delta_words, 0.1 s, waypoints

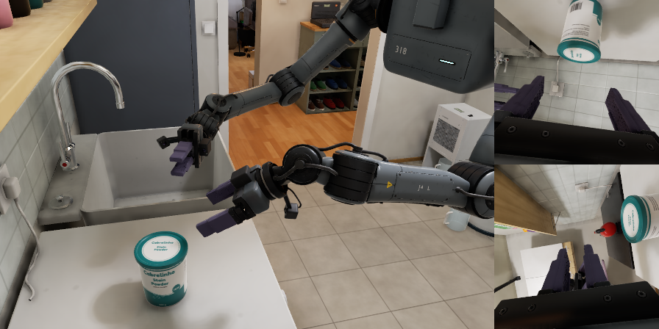R -144 419 746, -17 0 -99, 0 100 0, 24. L -62 447 611, -83 56 7, -9 0 -100, 94. Base. Camera 1525, 1 49 87, 100 -2 0

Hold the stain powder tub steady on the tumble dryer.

R down 10 tipaway 0 L down 11 tipaway 0 B500500500
